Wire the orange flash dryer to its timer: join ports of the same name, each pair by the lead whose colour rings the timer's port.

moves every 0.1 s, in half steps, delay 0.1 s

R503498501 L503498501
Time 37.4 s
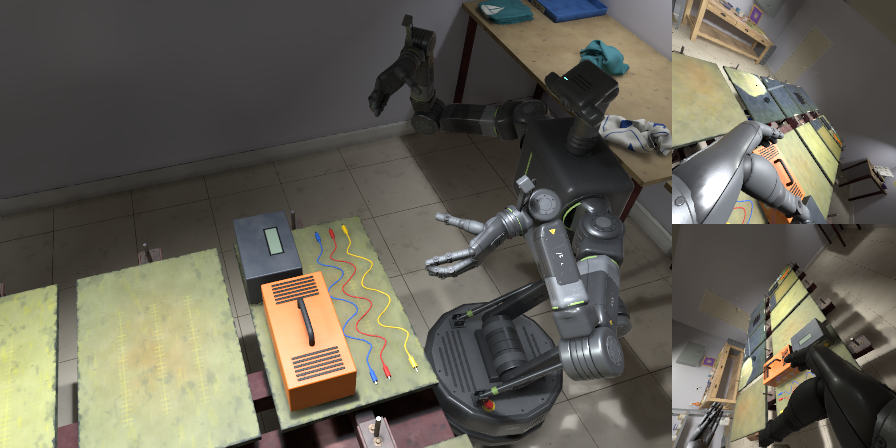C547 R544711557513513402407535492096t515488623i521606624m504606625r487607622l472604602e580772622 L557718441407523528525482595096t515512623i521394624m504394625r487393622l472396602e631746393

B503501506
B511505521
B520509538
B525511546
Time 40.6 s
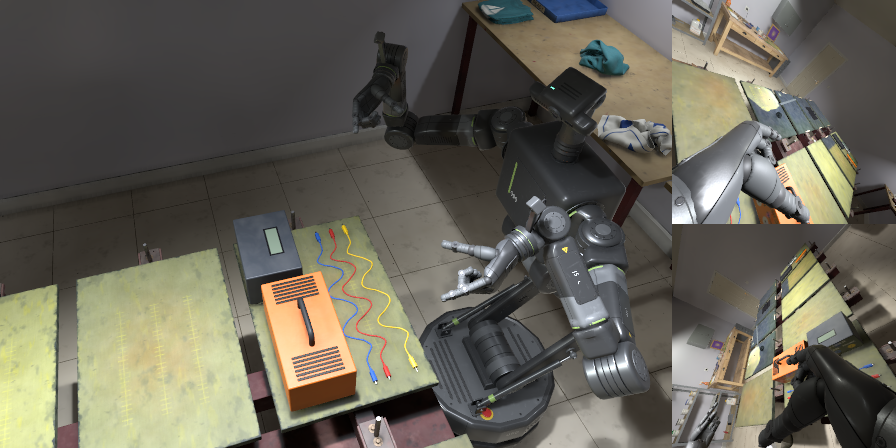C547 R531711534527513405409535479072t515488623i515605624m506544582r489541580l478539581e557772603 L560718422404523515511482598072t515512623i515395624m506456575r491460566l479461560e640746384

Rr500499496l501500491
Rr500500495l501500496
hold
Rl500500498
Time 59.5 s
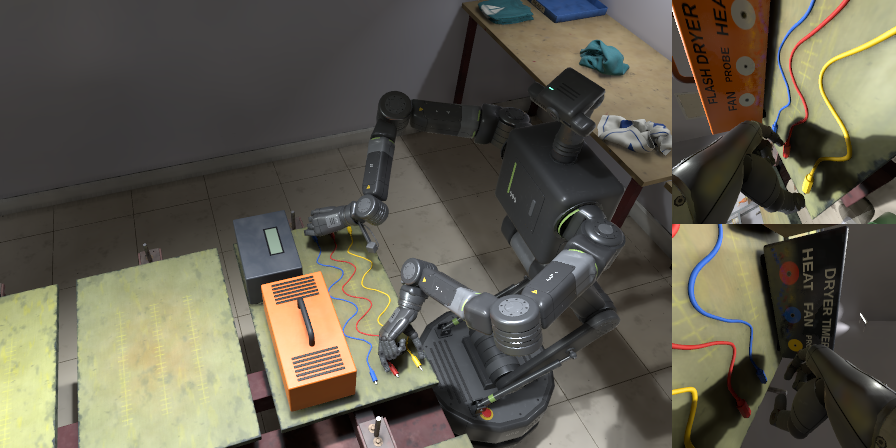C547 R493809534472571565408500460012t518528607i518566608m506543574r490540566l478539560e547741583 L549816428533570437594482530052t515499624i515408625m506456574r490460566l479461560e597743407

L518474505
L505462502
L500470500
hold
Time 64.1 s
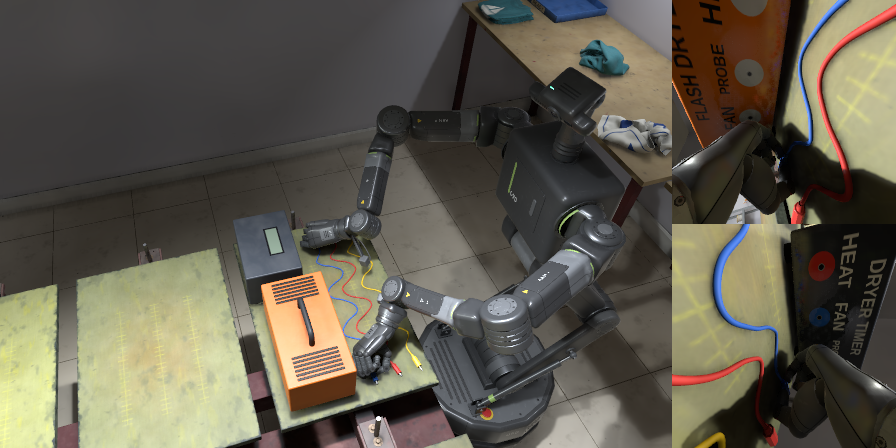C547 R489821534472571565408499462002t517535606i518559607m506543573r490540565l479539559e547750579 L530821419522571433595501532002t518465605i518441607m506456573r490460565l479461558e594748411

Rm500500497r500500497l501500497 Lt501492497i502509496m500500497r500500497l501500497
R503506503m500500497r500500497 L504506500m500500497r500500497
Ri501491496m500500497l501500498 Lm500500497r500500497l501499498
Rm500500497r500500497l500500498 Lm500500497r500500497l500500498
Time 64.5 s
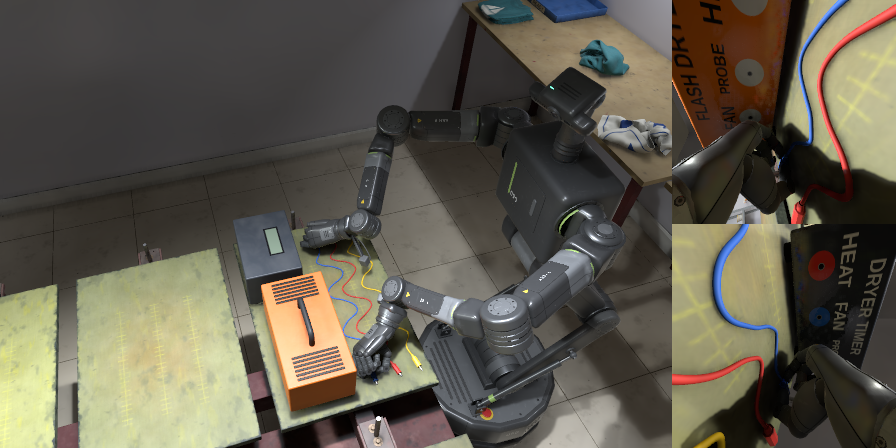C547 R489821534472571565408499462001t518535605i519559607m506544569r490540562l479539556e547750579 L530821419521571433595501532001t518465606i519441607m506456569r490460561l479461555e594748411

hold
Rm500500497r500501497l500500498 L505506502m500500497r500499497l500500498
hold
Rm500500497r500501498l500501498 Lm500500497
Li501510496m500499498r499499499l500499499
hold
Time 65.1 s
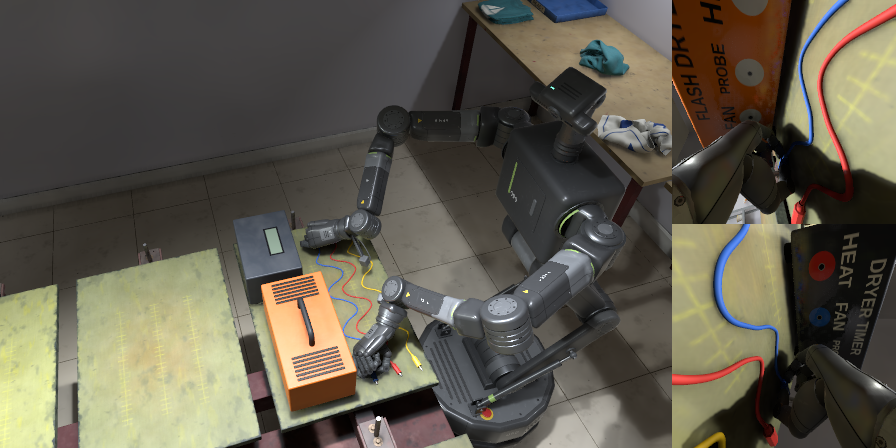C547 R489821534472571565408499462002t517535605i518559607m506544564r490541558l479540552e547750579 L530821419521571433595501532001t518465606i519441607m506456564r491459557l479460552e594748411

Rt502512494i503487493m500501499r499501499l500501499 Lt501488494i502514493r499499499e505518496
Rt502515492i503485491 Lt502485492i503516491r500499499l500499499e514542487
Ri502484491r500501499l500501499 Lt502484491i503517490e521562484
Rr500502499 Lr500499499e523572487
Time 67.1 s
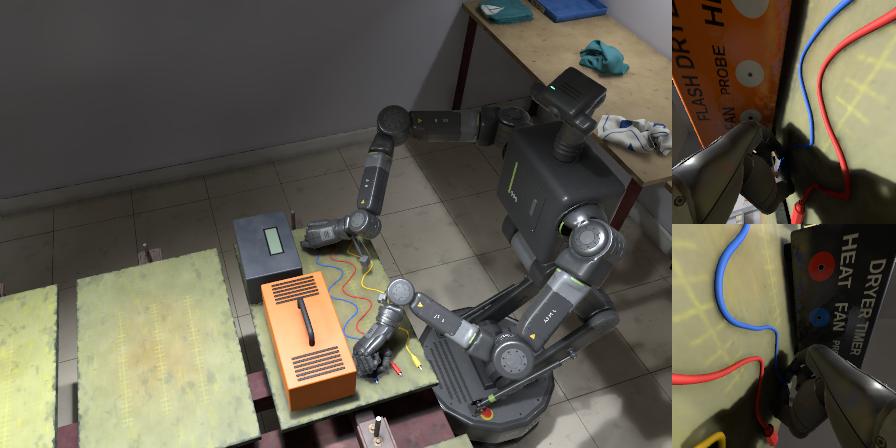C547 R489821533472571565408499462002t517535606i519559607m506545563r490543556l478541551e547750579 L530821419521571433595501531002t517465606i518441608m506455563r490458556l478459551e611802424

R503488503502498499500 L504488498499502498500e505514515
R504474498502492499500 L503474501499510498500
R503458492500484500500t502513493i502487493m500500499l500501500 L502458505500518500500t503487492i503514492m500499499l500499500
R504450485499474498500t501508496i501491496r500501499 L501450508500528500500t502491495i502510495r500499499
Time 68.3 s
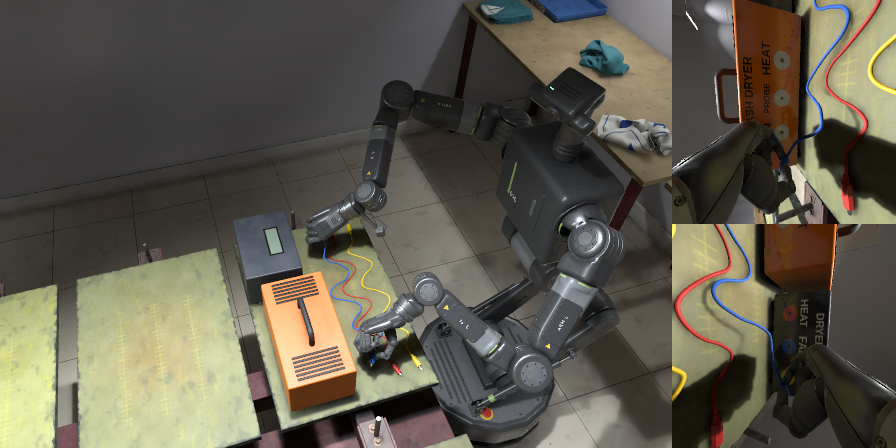C547 R489805525446572544438502421002t518535606i518558608m506545562r490544555l478542551e549738592 L528806423485572432597499477002t518465606i519442608m506454562r490457556l478458551e620802417

R502492484497464499500 L499492507502538499500t501492496
R500492485497466499500e507490521 L499490507502538499500i501509495
R501492487499464498500e507482516 L499492507502538499500t500493496i500508496
R501490487499464498500 L499492507502538499500
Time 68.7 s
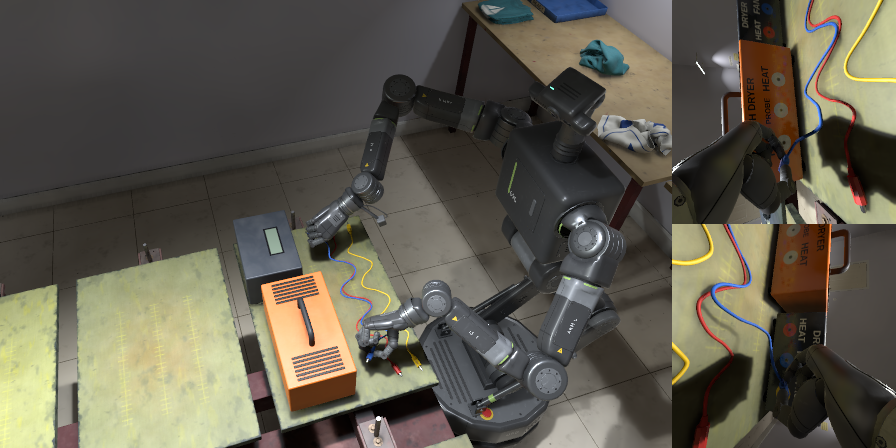C547 R488804521438573529460501408002t518535606i518558608m506545562r490544555l478542551e551737597 L526804425467573440587498451002t519465606i519442608m506454562r490457556l478458551e625799410

R502490486499464498500t501508496m500500501r500499500 L498492505502538499500i501508496
R502490484499464498500 L496490506502538499500
R500492485499466498500t500507496 L496490506502538499500t501491495i502509495
R500492485499464498500 L498490505502540499500t501492496i502508496
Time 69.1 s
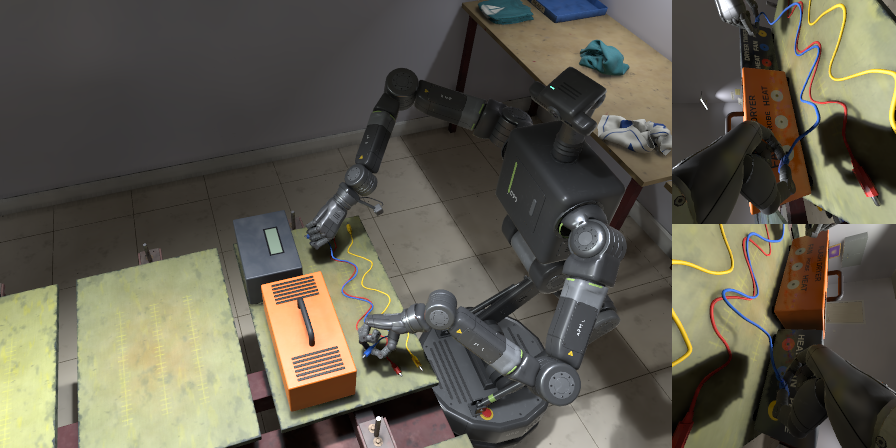C547 R488803517433573512484502401002t518535606i518559608m506545563r490543556l478542551e552733600 L525803426453574451571498430002t518465606i518442608m506454562r490457556l478458551e629794404

R502492484498464496500 L498490505502540499500t501491495i502509495
R501490482498464496500t501508496 L498490505504538498500t500492496i501508496
R497488484497468499500t501507496 L498492505504534498500i501508495
R495486489496476502500e503460459 L499494503502526499500i501508496
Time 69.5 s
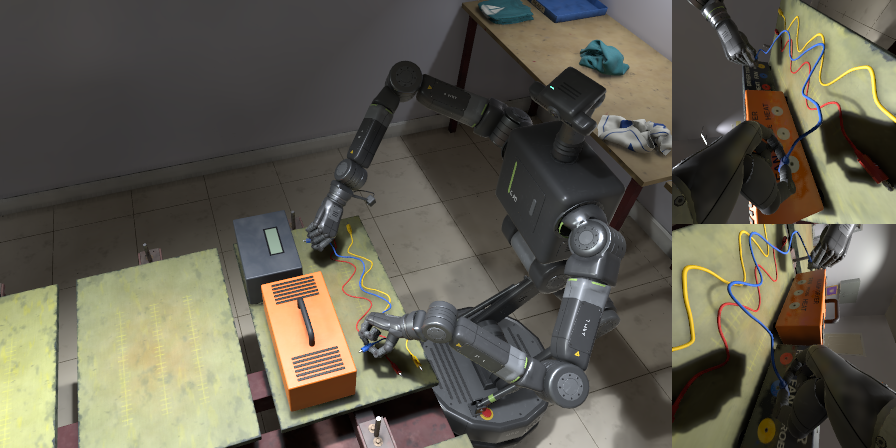C547 R488802513434575495509501400002t518535606i518558608m506545563r490543556l478542551e553723594 L524801428443575466550499413002t518465606i519442608m506454562r490457556l478458551e630789400

R500492496500484500500e502490490 L500496504500520500500
R504498500501488497500 L498494505500516500500
R502496499501488497500 L498492505500514500500
R500496496499486498500 L500494504502514499500
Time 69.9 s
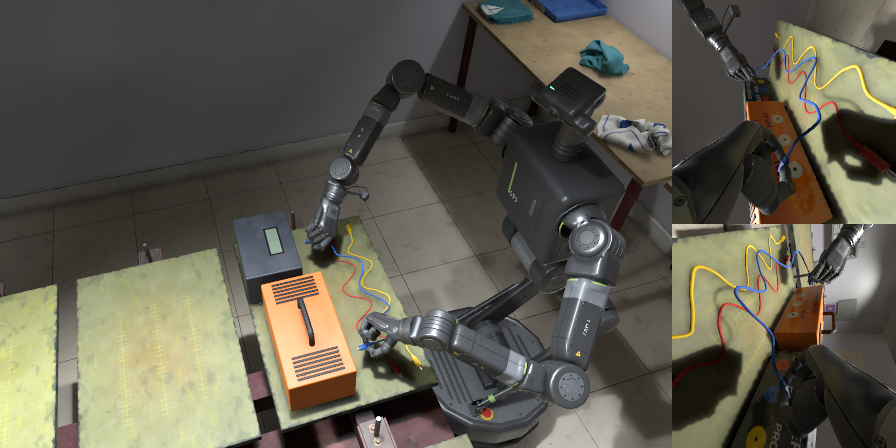C547 R487800511435575487521501402003t518535606i518558608m506545563r490543556l478542551e553718589 L523801429439575475537499407002t518465606i518442608m506454562r490457556l478458551e630787399

R501496493500488500500 L501496502502512499500
R503498497500492500500 L501496502500508500500
L501496502500504500500
hold
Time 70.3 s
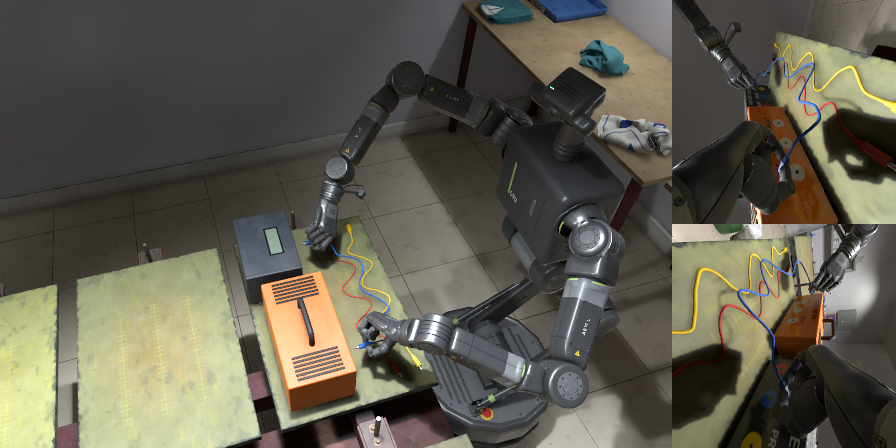C547 R488800510437575482528501404003t518535606i518558608m506545563r490543556l478542551e553718587 L523800429437575480530500405002t518465606i518442608m506454562r490457556l478458551e629787399

hold
hold
R501500502 L501500502
R496512502498498501500 L498510501
R491526500497498503500 L494524501499502503500
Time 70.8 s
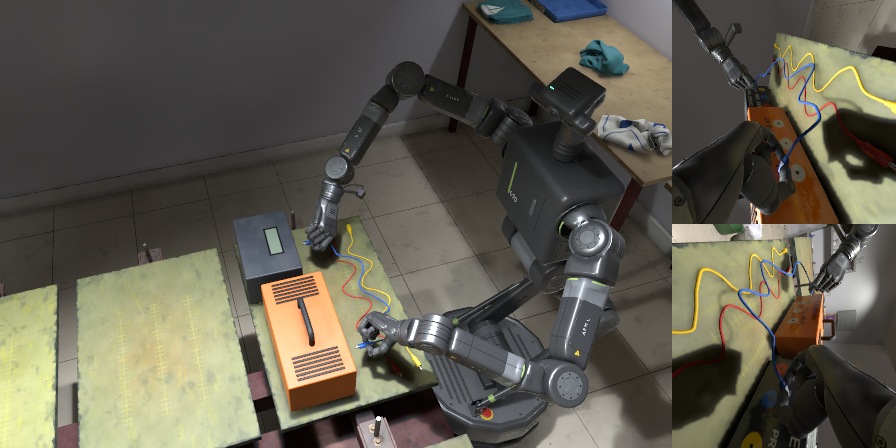C547 R487800510436575482528501404003t518535606i518558608m506545563r490543556l478542551e553718587 L523801429437575480530500405002t518465606i518442608m506454562r490457556l478458551e629787399

R486540498498496505500 L487540499499504503500
R483544497498496505500 L482546499499504503500
R485534496 L486534498
R490516498 L491516500
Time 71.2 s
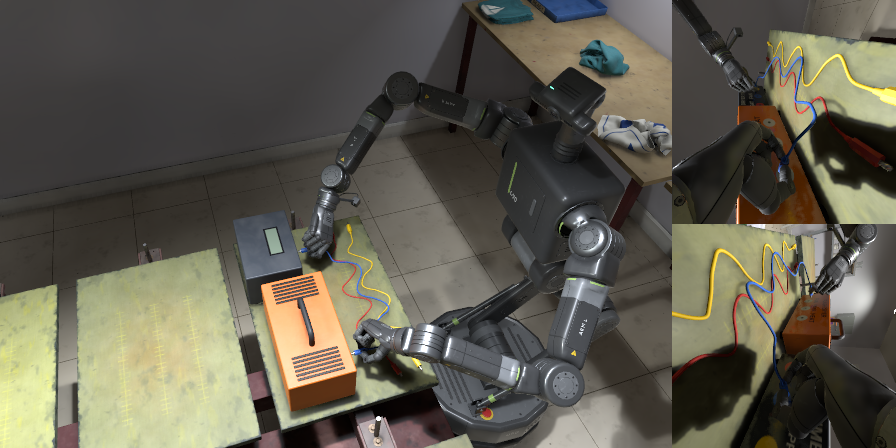C547 R484809509435573479531500405003t518535606i518558608m506545563r490543556l478542551e550728588 L519809429436574481528500404002t518465606i518442608m506454562r490457556l478458551e628790401

hold
R503498501
L502496499
hold
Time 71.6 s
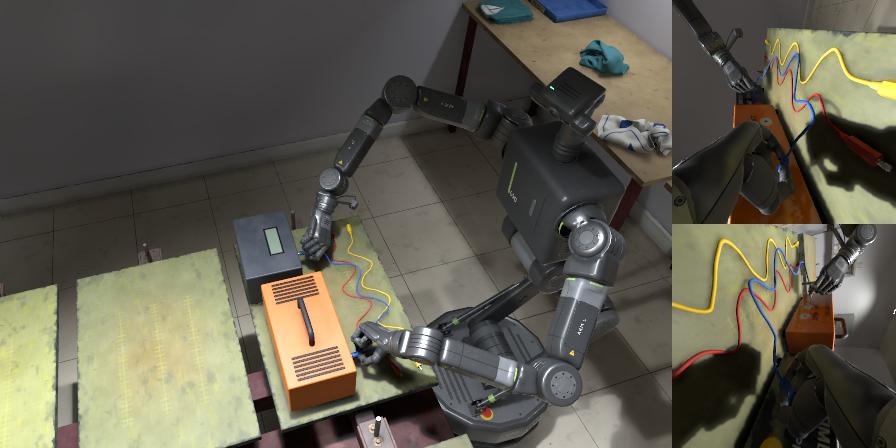C547 R483810509435573479531500405003t518535606i518558608m506545563r490543556l478542551e550729587 L519810429436574481528500404002t518465606i518442608m506454562r490457556l478458551e628790402

hold
L501498502
hold
L502498504
hold
Rt499507496
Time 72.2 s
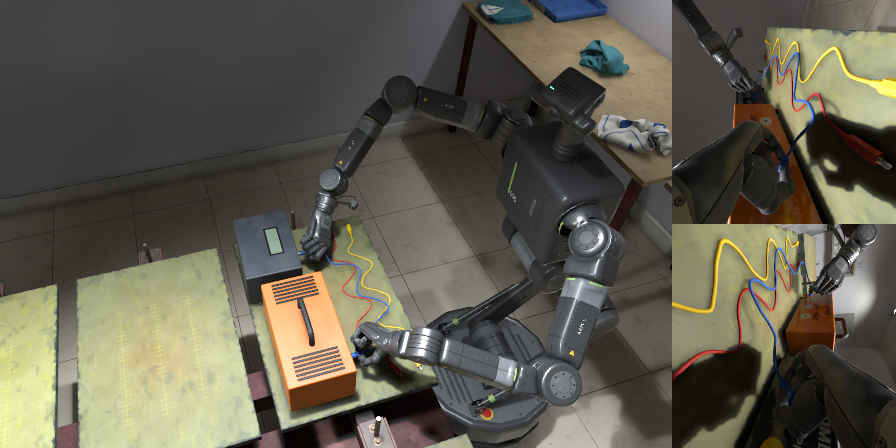C547 R483810509435573479531500405003t518535606i518558608m506545563r490543556l478542551e549729587 L518810428436574481528500404002t518465606i518442608m506454562r490457556l478458551e627790402

hold
hold
hold
R500498500 L497496499
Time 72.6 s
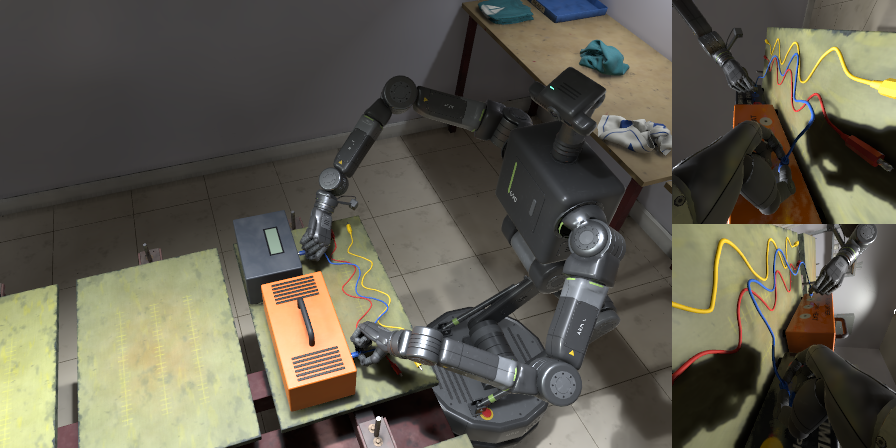C547 R483810509435573479531500405003t517535606i518558608m506545563r490543556l478542551e549729587 L518810429436574481528500404002t518465606i518442608m506454562r490457556l478458551e627790402

R497498499t501508496i502492496 L495496498i502509495
R495498498 L492496497
R493498499 L493498499
hold
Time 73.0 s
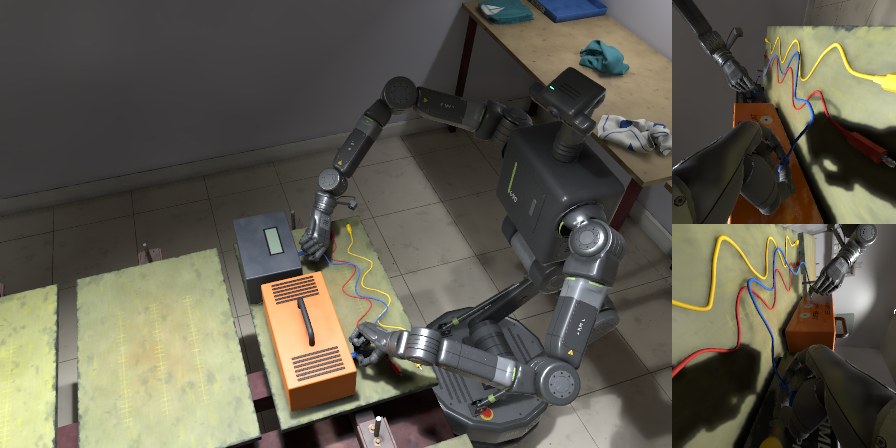C547 R482810508435573479531500405002t517535606i519558608m506545563r490543556l478542551e549729586 L517810428436574481528500404002t518465606i519442608m506454562r490457556l478458551e626790402

hold
hold
hold
R498498501t501509496i501491495 L500498500t501490495i501510494
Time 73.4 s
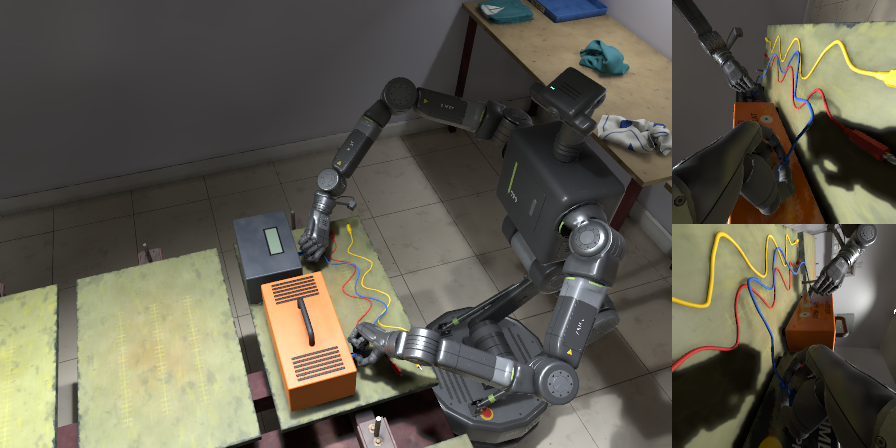C547 R482810508435573479531500405002t517535605i519558608m506545563r490543556l478542551e549729586 L517810428436574481528500404002t518465606i520442608m506454562r490457556l478458551e626790402

R496498502498502501500t501511495i501490494 L497498499499498503500t501489494i501511493
R496498502499502503500t502514493i502487492 L495498498t501488494i501512493
R494498501499502503500t502516491i502485490 L495498498498498505500t502486493i502513492
R492498501499504503500t502519489i504483489 L494496496498498505500t502484491i503516490
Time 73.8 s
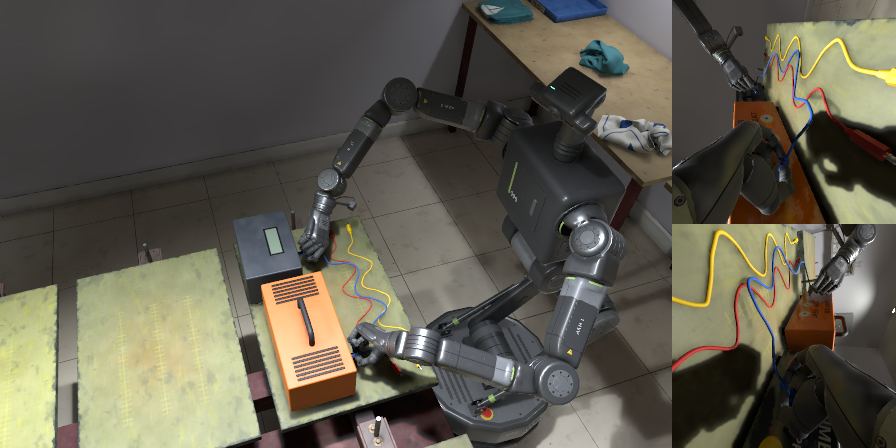C547 R482810508434572479530500405002t517535606i518558608m506545563r490543556l478542551e549730586 L516810428435573480529500404002t518465606i519442608m506454562r490457556l478458551e626790402

R492496501t502521487i504481487 L493498494498496505500t501481489i504518488
R494496501t503523485i505479485 L493498494t501479487i504520486
Rt503524484i505478484 Lt501477485i505522484
Lt501475483i505524482
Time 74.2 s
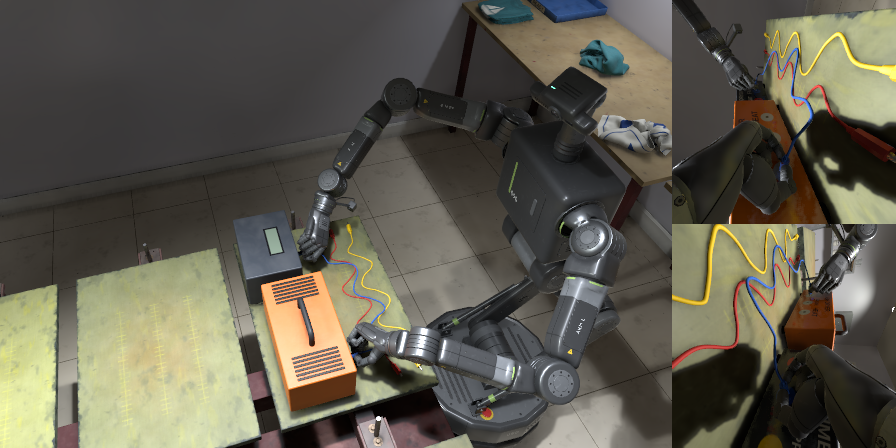C547 R481810508433572480529499404002t518535606i519559608m506545563r490543556l478542551e549731586 L516810428433571479530500405002t519465606i519442608m506454562r490457556l478458551e626791403

hold
hold
R489498500 L491498495
R487500499 L489498494
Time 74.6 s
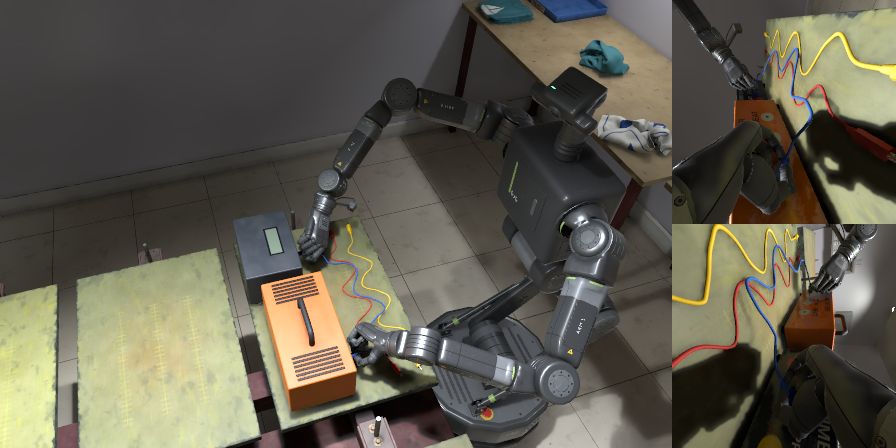C547 R481810508433572480529500404002t518535606i518558608m506545563r490543556l478542551e549731586 L516810428433571479530500405002t519465606i519442608m506454562r490457556l478458551e626791403

R487500499501502502500 L489498494
hold
L489500494
hold
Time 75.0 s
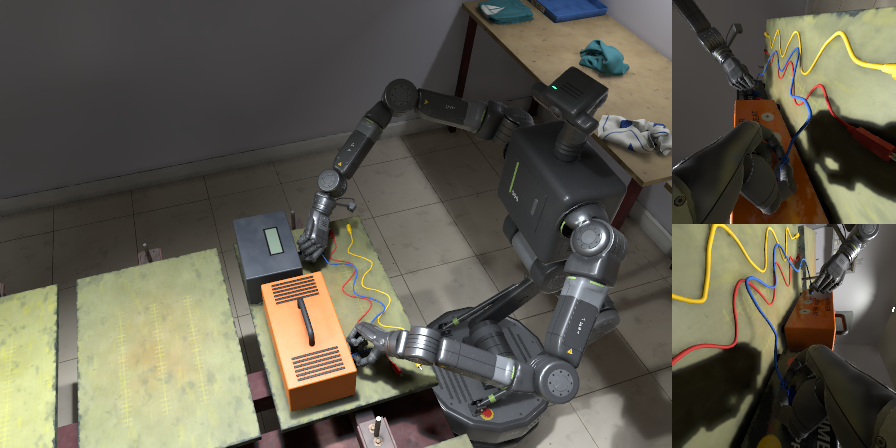C547 R481810508433571480529500404002t518535606i518558608m506545563r490543556l478542551e549731585 L516810428433571479530500405002t520465606i519442608m506454562r490457556l478458551e626791403

hold
R487500499 L488500492
R485500500
hold
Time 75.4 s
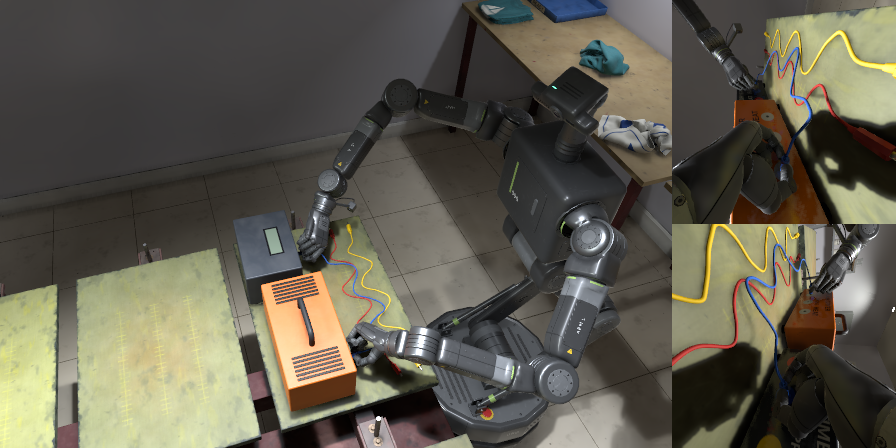C547 R481810508433571480529500404002t518535606i518558608m506545563r490543556l478542551e549731585 L515810428433571479530500405002t520465606i519442608m506454562r490457556l478458551e625791403

L488500492
hold
hold
R489500500t500513493i502487493 L490500493t499487493i502514492
R492500501t500499500i500499500 L496500495t499500500i500501500
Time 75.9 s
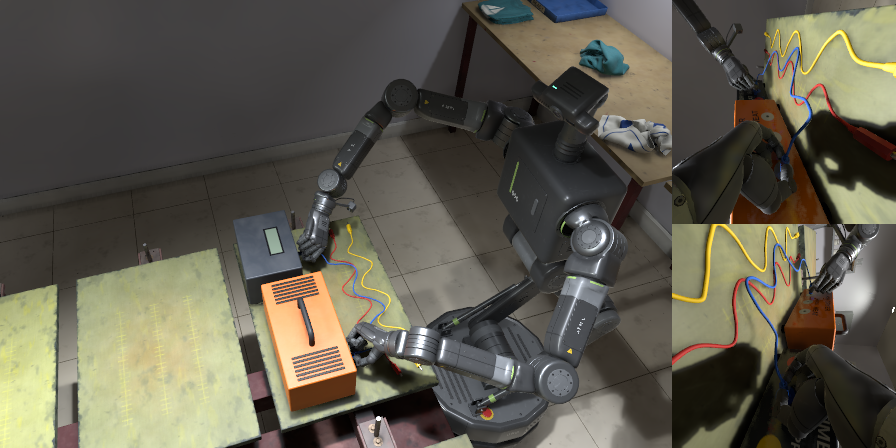C547 R481810508433571480529500404002t519535606i518558608m506545563r490543556l478542551e549731585 L515810428433571479530500405002t520465606i519442608m506454562r490457556l478458551e625791403

R493500503i500501500 Lt500501500i499499500
R496500502t500498500i500502500 L498500496t500502500i498498500
R503490503t500497501i500503500 L502488499t501503500i499498500
R511476506t500497500i500503500 L511476504500498500500t501503500i500497500
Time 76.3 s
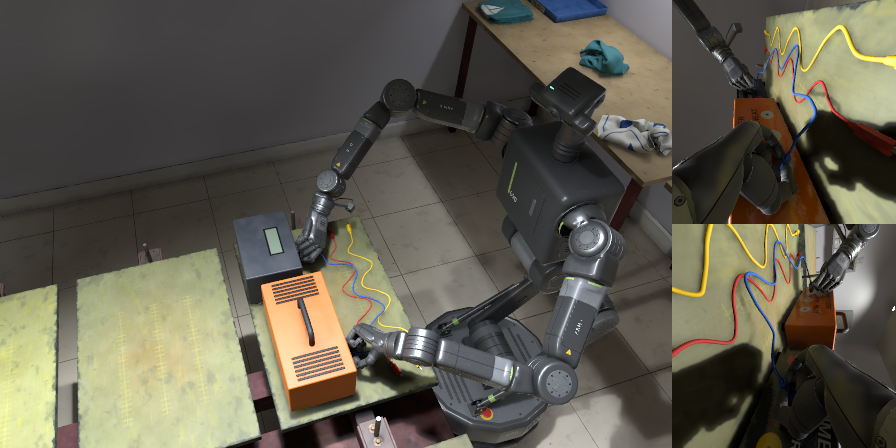C547 R479810508433571480528500404004t519534606i518560608m506545563r490543556l478542551e549731586 L514810427433571478530500405004t520466606i519440608m506454562r490457556l478458551e626791403

R523462512500506500500t499495501i499506500m500499504r500499504l501498502 L521464508500494500500t499506501i499493499m500501504r500502503l501502502
R529458515500514500500t499496500m500498507l500499502 L528460509500488500500t498504500m500501506r500501503l500501502
R528470518500524500500m500498507r500498507l500499504 L529470506500476500500i499496500r500502506l500501504
R525484522500534500500i500501500m500500506l500499503 L527482505500468500500m500500506r500501504l500501503
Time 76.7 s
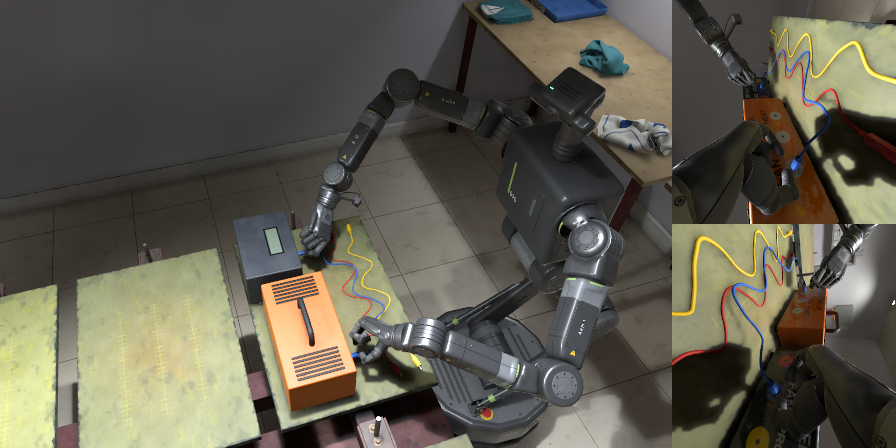C547 R483803510431571485522500402012t518529607i517566608m506544568r490542559l478541553e551725589 L518803428435571474536499407012t519472607i518434607m506456567r490458558l478459553e628789401

R524494524500538500500m500500505r500500504l501498505 L522492505500462500500t499500500m500500505l501502505
R524494524500540500500r500500502l501499504 L521494504500460500500m500501505r500500502
R522496525500542500500r500500502l501499504 L521496504500458500500r500500502l501501504
R521496523500542500500e500538529 L521496504498458501500m500501502r500500502l500500502
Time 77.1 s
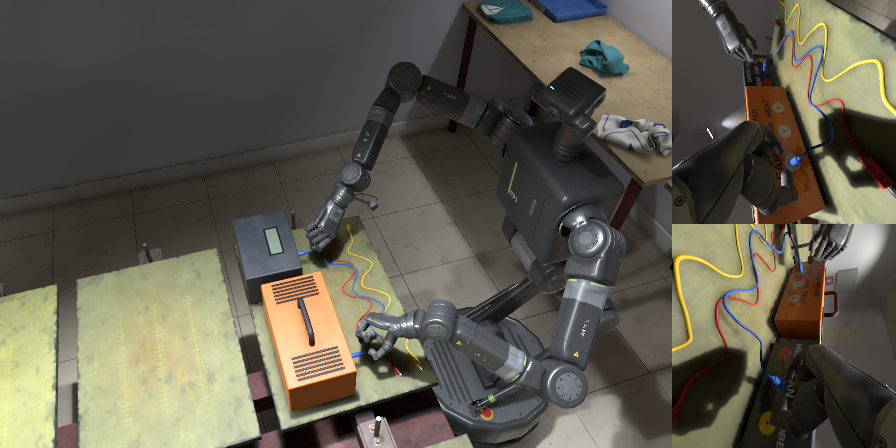C547 R488802516430571506491500400012t518528607i518566608m506543574r490541564l479539558e553725597 L524802428445571456562499422012t518472606i517433608m506456573r490459563l479461558e631792402

R522498525500542500500r500500502e498544525 L521496504498458501500m500500501r500500502
R523498527500542500500r500499501e497528508 L521496502500458500500r500500502
R522498525501542502500 L521496502500458500500
R521494523501542502500 L522496499500458500500r500501501
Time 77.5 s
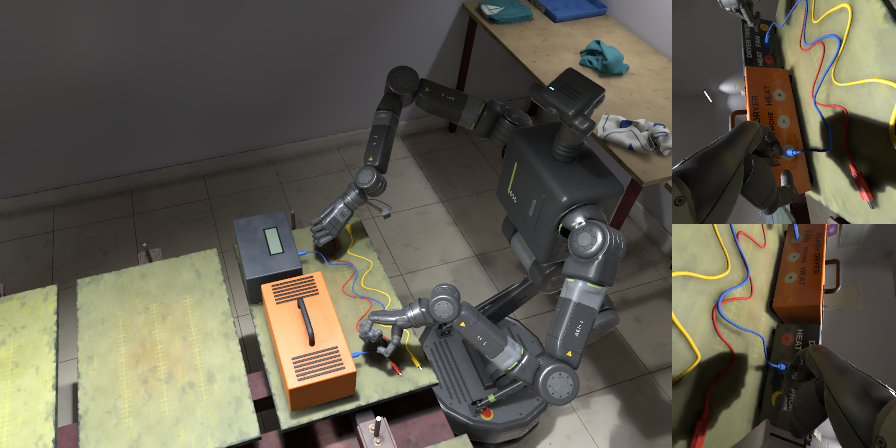C547 R493802522435571526463500407012t518528607i518566608m506543574r490540566l479539560e552731600 L528802427460571442582500443012t518472606i517433608m506457574r490459565l478461559e628798407

R521496523501542502500 L522496501498460501500
R520496524500542500500 L521496502498460501500
R520498524500542500500 L521496502498458501500
R520498526502542499500 L520496500500458500500
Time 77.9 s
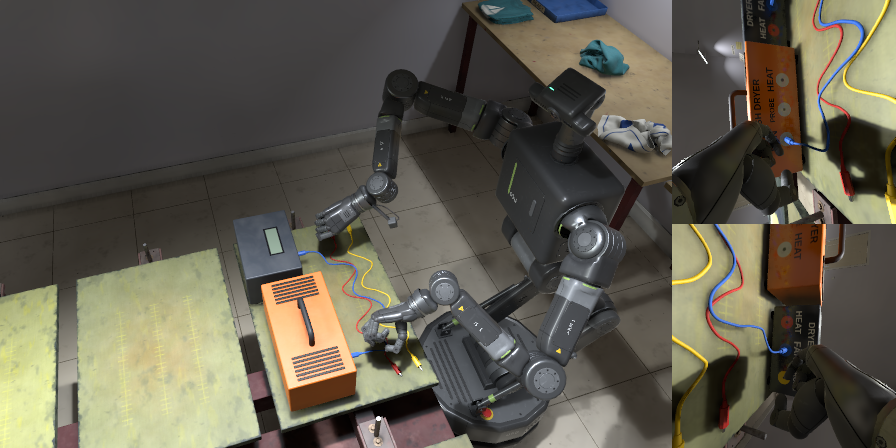C547 R497801527444571541440499420012t518528607i518566608m506543574r490540566l479539560e551732597 L533801427476571434594500465012t518472606i517433608m506457574r490460566l478461559e625800411

R520506526503542501500e490502467 L521498502500458500500
R520510526501542502500e491502465 L522498499499460498500
R520516526501540502500 L522500499499460498500
R521520528500540500500 L522504499498460501500
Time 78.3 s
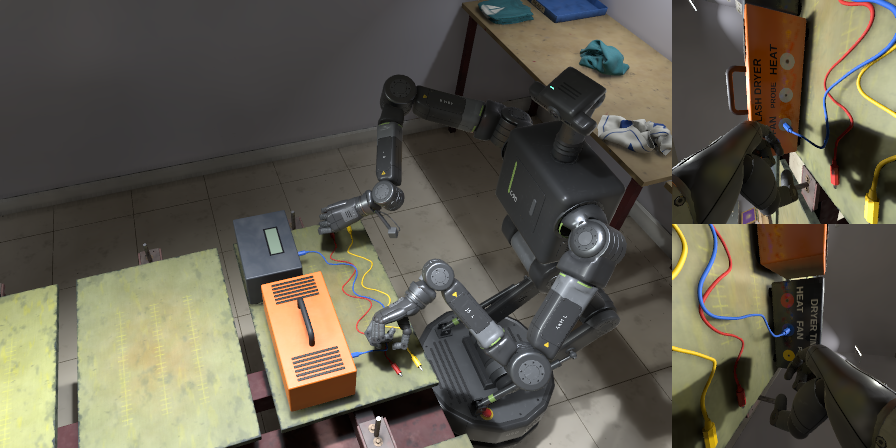C547 R501803532458571556419499441012t518528607i518566608m506543574r490540566l479539560e550733591 L537801426496571430600500494012t518472606i517433608m506457574r490460566l478461559e619802418

R521520528500540500500 L520510500498458501500
R519518527502538499500 L521514497500460500500
R515514519502528499500 L523518496500460500500
R510510513500518500500 L523518496500460500500e486524550
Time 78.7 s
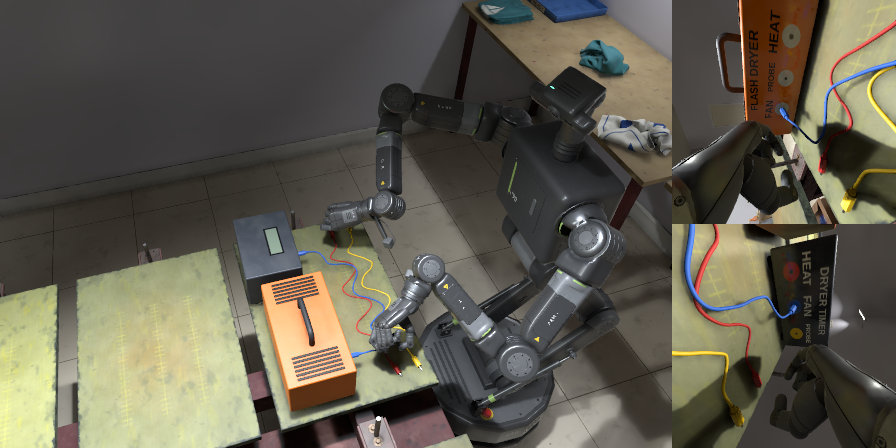C547 R506808539476571566406500466012t518528607i518566608m506543574r490540566l479539560e548738586 L543804426518571432596500526012t518472606i517433608m506457574r490460566l478461559e614804425

R507502506500510500500 L522516499500460500500e491544583
R503500503 L522518499499462498500e495546595
L519514498497472499500e499530571
L512508497497482499500e499516542
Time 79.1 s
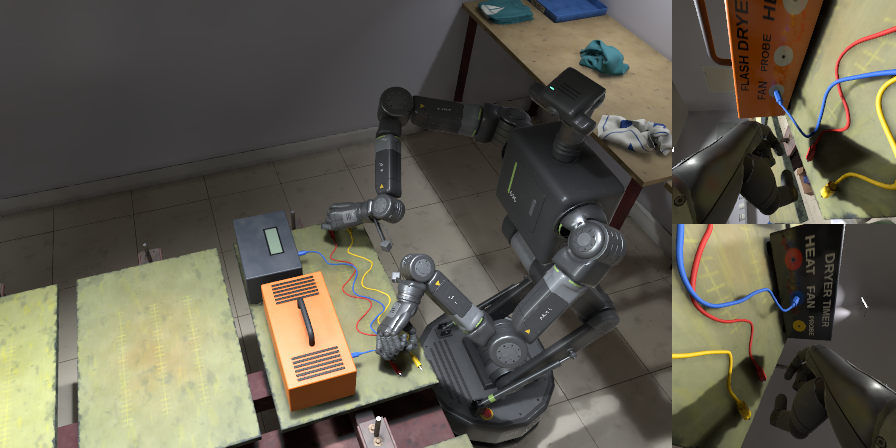C547 R507809539479571567405500470012t518528607i518566608m506543574r490540566l479539560e548739585 L547808425534571438588500548012t518472606i517433608m506457574r490460566l478461559e613811438

L505502498
hold
L502498499500500500500
hold
hold
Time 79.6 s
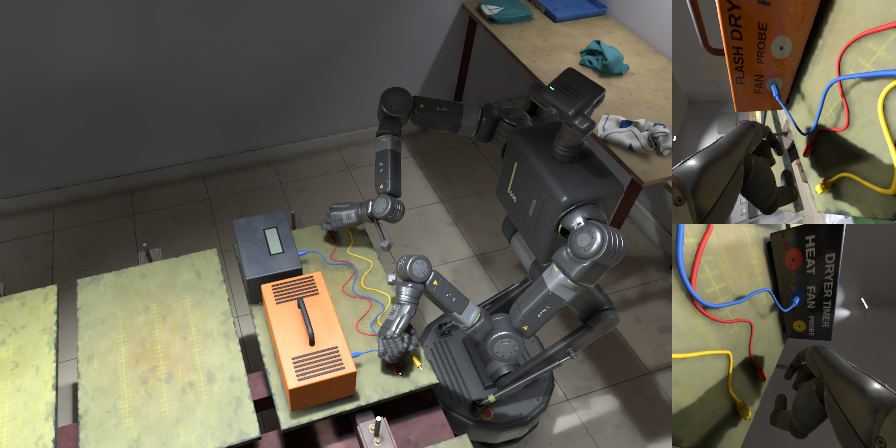C547 R506809539479571567405500470012t518528607i518566608m506543574r490540566l479539560e548739585 L548809425538570440585500553012t518472606i517433608m506457574r490460566l478461559e613813443

hold
hold
L504498498
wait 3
R497506499 L496508500
R489518496501502502500 L491520500500502500500
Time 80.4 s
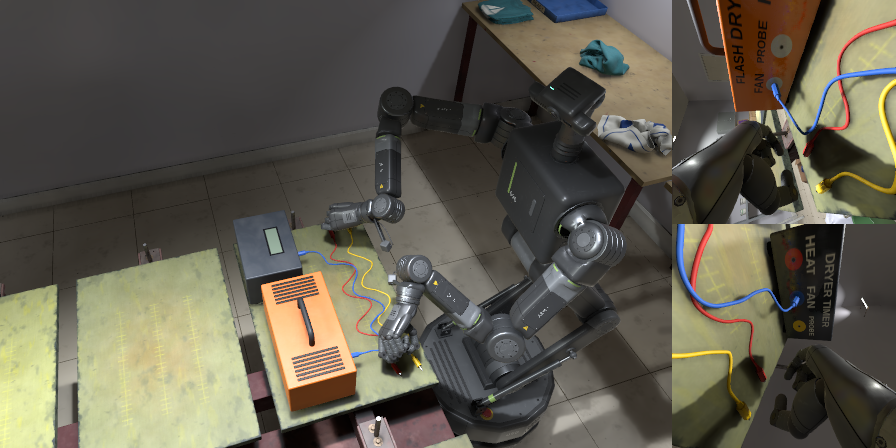C547 R506809539479571567405500470012t518528607i518566608m506543574r490540566l479539560e548739585 L548809425538570440585500553012t518472606i517433608m506457574r490460566l478461559e613813443

R484536494e496520476 L487536499501504502500
R481548493501504502500e496526471 L484548498501504502500
R489546494 L488548499
R495538498 L496540500
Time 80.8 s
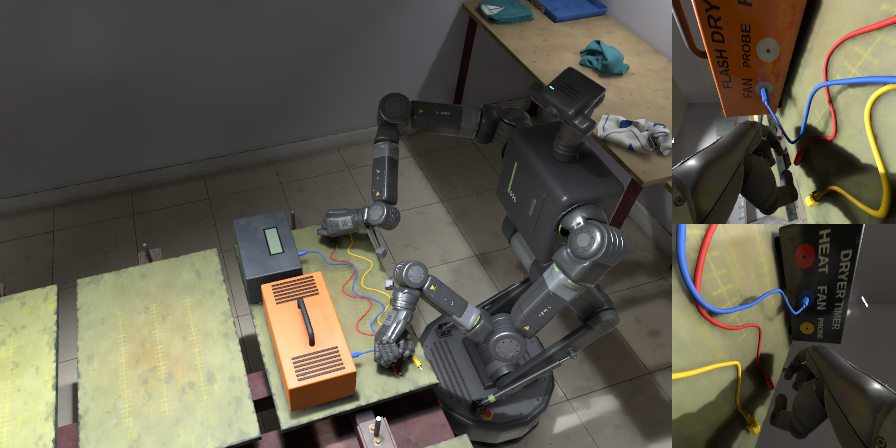C547 R503815538480570568404500472012t518528607i518566608m506543574r490540566l479539560e547742581 L545815425536571439586500551012t518472606i517433608m506457574r490460566l478461559e615814444

R500522500 L500522500
R503510501 L503510501
hold
hold
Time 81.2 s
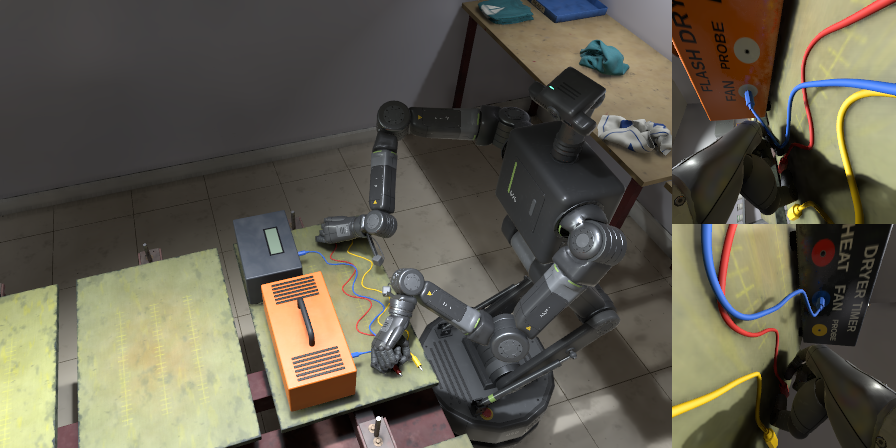C547 R502821538480570568404499472012t517528606i518566608m506543574r490540566l479539560e547746580 L544821425536571439586500551012t517472606i517433608m506457574r490460566l478461559e617815445

Lt500501500i500501499
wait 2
R501500502t500504500i500495500 L502500499t501496500i501505500
R501502502 L502502499
R502502504 L504502498
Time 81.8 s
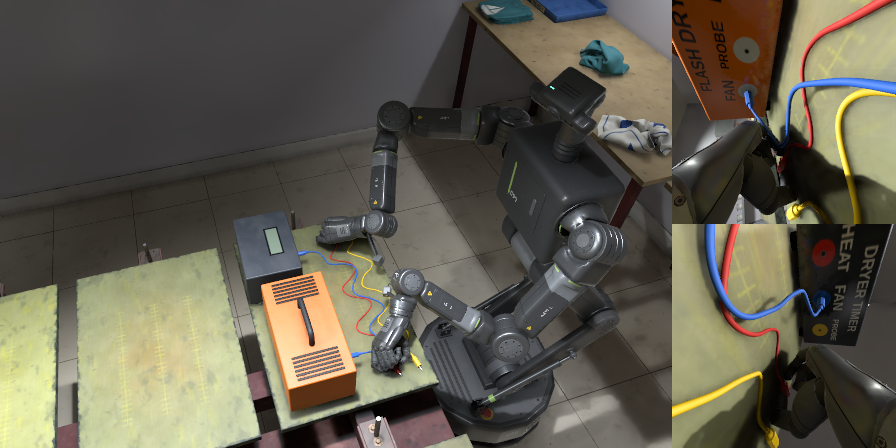C547 R503821538480570568404499472010t517530606i518565608m506543574r490540566l479539560e547746580 L544821425536571439586501551010t517470606i518435607m506457574r490460566l478461559e617815445

R502504504t501503500i501495500 Li500505500
R502506505i501495500 Lt500498501
Li500504501
Rt500502500i500495500 Lt500498501i500505501
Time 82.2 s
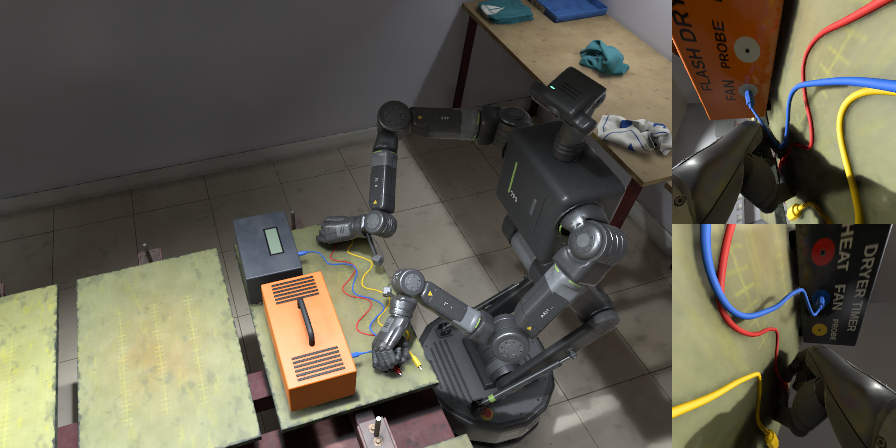C547 R502821538479571568404499472004t517533606i518561608m506543574r490540566l479539560e547746580 L544821424535571439586501551004t517467606i518440608m506457574r490460566l478461559e617815445

Rt500502500 Lt500497500
R503506503i500495500 Li500501500
Rt501501499i501497499 Lt501498498i501504498
Rt501504497i501494497m500500497r500500497l500500498 Lt501495496i501507496m500500497r500500497l501500498
